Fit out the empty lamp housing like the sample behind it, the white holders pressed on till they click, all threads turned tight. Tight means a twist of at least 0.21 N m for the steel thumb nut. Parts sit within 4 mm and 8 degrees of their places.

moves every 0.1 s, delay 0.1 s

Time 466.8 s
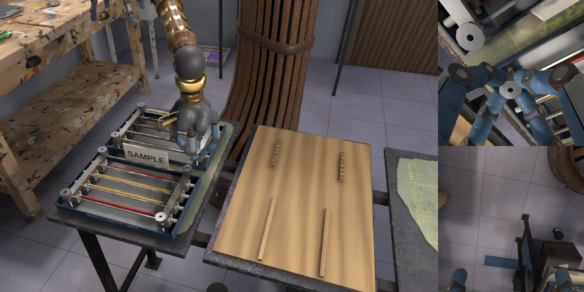C541 R396622612500600500563500423195t500390679i609500679m500609679r391500679e410564715 L484665440501600500401501512019t500519678i520499678m500479678r481500678e463559536

L502498499500529501500
L502498499500528500500
L502498499500527500500
L502498499500527500500e504509502
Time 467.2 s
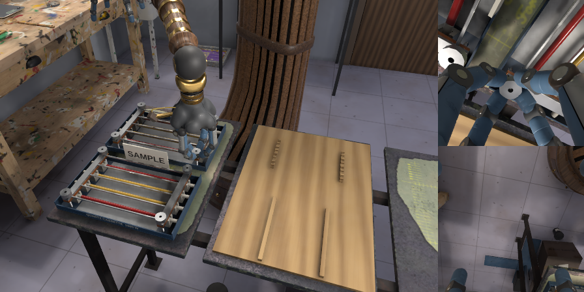C541 R396622612500600500563500423195t500390679i609500679m500609679r391500679e409564715 L484665440500600500415500553020t500519678i519499678m499480678r480501678e465564538

L502498499500527500500i469502479m502532478r532498478
L502498499500528501500
L502498499500528501500
L502498499500528500500
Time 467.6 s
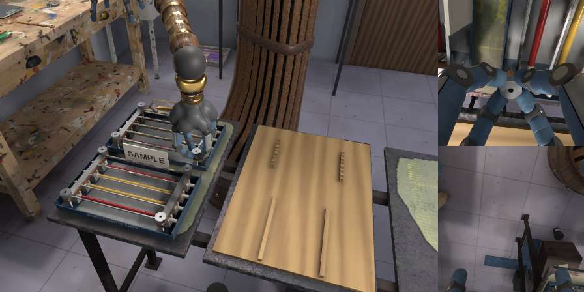C541 R396622612500600500563500423195t500390679i609500679m500609679r391500679e409565715 L484665440500600500444500583020t500519678i519499678m499480678r480501678e467569540

L502498499499527500500e506510502
L502498499499519500500
L502498499500508500500
Li469503480m504532479r532496478
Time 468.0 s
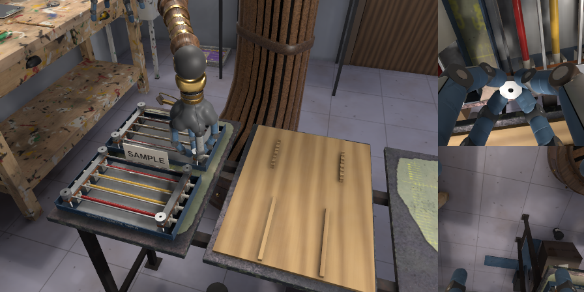C541 R396622612500600500563500423195t500390679i609500679m500609679r391500679e409564715 L484665440500600500473500596020t500519678i519499678m498480678r480501678e470573541

hold
L502498499500501501500
L502498499500508501500
L502498499499518500500
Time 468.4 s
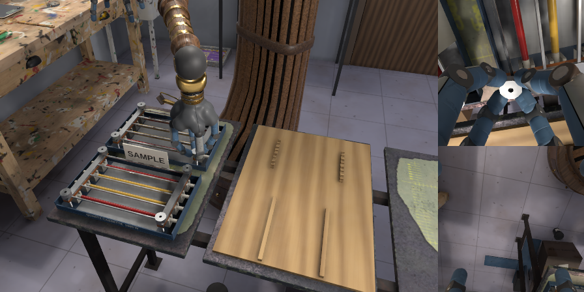C541 R396622612500600500563500423195t500390679i609500679m500609679r391500679e409564715 L484665440500600501475499597020t500519678i519499678m499480678r480501678e470573541

L502498499499525500500
L502498499500527500500e507511501
L502498499500527500500i469504479m505532478r532495478
L502498499500526500500
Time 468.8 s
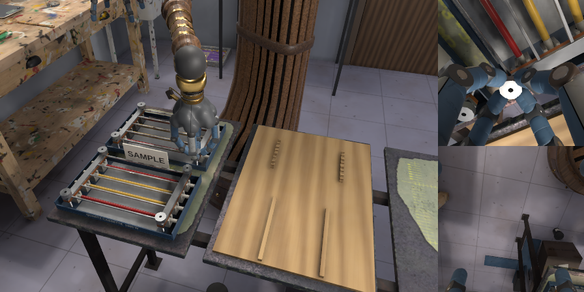C541 R396622612500600500563500423195t500390679i609500679m500609679r391500679e409564715 L484665441500600500511500599020t500519678i519499678m499480678r480501678e473578543

L502498499500519500500
hold
hold
L502498499499511501500i469505479
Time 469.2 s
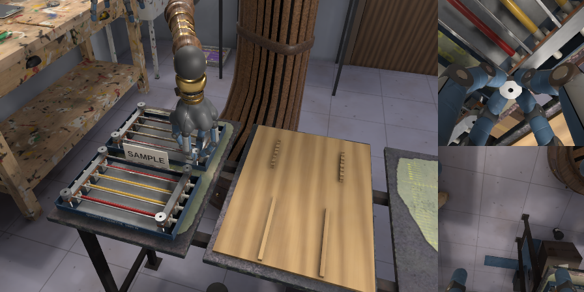C541 R396622612500600500563500423195t500390679i609500679m500609679r391500679e409564715 L484665441500600500532499595020t500519678i520499678m499480678r480501678e475581543

L502498499499522501500e506508500
L501498499500527500500
L501498499500527500500
L501498498500527500500t499477486i469506479m507532478r533493478
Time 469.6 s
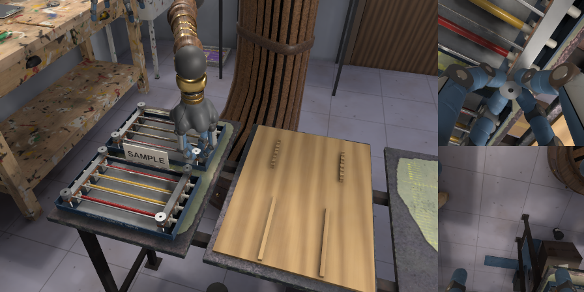C541 R396622612500600500563500423195t500390679i609500679m500609679r391500679e409564715 L484665441500600500559500581020t500519678i519498678m498480678r480502678e478585544

L502498499500525500500e508509499
L501498499500516500500
L501498499
Lt499477485i469507479m507532478
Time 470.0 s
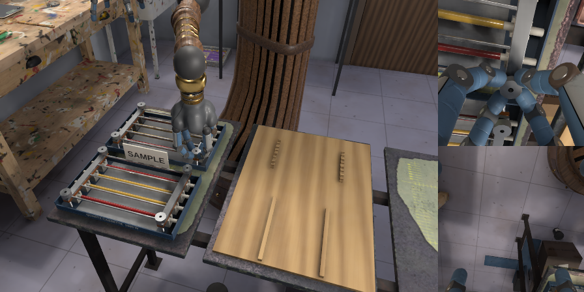C541 R396622612500600500563500423195t500390679i609500679m500609679r391500679e409564715 L484665440501600501579499562020t500519678i520498678m498480678r480501678e481589544

L501498499499501501500
hold
hold
L501498499500511500500t499477485i469507479m508532478r533492477
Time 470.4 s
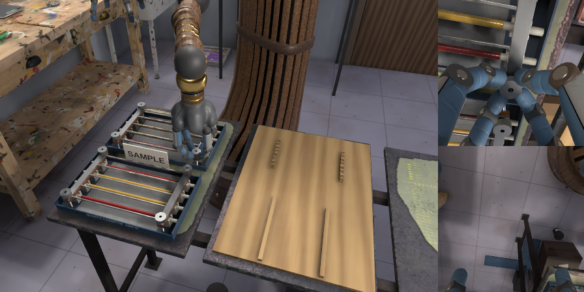C541 R396622612500600500563500423195t500390679i609500679m500609679r391500679e409564715 L484665440500600500579500561020t500519678i520499678m499480678r480501678e481589544

L501498499500520500500
L501498499500524500500
L501498499500524501500e509509498
L501498499500524501500
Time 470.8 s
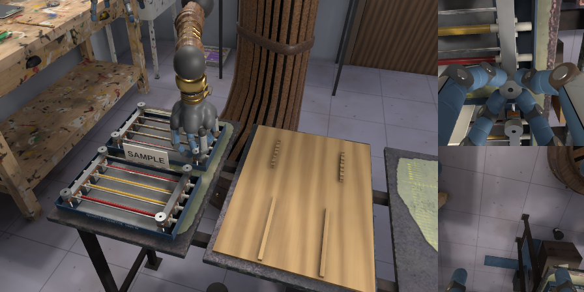C541 R396622612500600500563500423195t500390679i609500679m500609679r391500679e409564715 L484665440501600500593499538020t500519678i520499678m500480678r480500678e484592545

L501498499500523500500
L501498499500515500500
hold
hold
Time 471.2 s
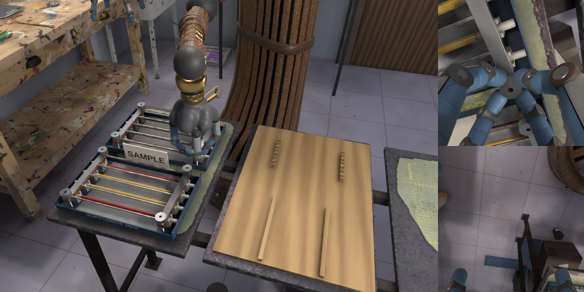C541 R396622612500600500563500423195t500390679i609500679m500609679r391500679e409564715 L484665440501600500599499514020t500519678i520499678m500480678r480501678e488596544

L501498499500512501500e502502499
L501498499500523501500
L501498499500527500500
L501498499500528500500
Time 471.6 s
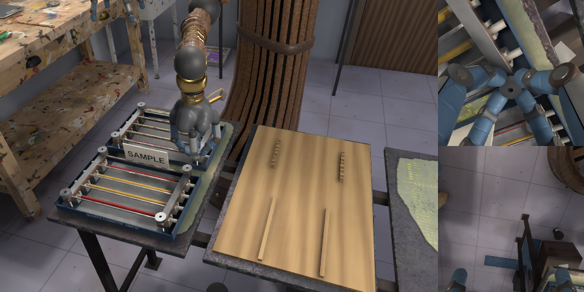C541 R396622612500600500563500423195t500390679i609500679m500609679r391500679e409565715 L484665440500600500600500493020t500519678i520499678m500480678r480501678e490598544

L501498500500528501500t499477486i469508479r532492478e511509498
L501498500500526501500
L501498500500516500500
L501498500499507500500
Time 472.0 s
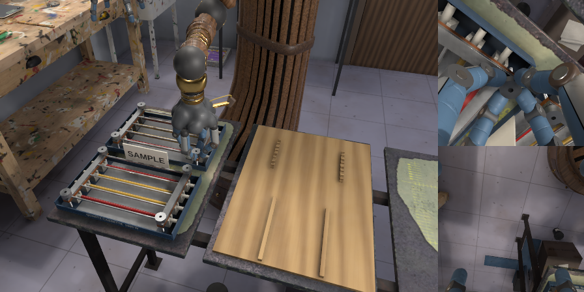C541 R396622612500600500563500423195t500390679i609500679m500609679r391500679e409565715 L485665440500600500591500458020t500519678i520498678m498479678r480502678e495602543

Lt499477485i469511479m511532478r533490477
L501498499500502501500
hold
Lt499477485m512532478r533489477
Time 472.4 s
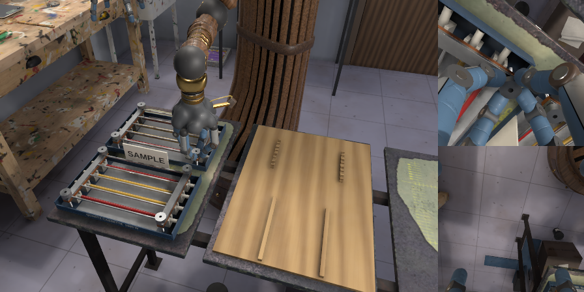C541 R396622612500600500563500423195t500390679i609500679m500609679r391500679e409565715 L484665440500600500590500457020t500519678i520498678m498479678r480502678e496603544

L501498499500506500500t499477486i469512479
L501498499500511500500t499477486r533488478
L501498500500513500500t499477486
L501498500500512500500t499477485i468513478m513533477
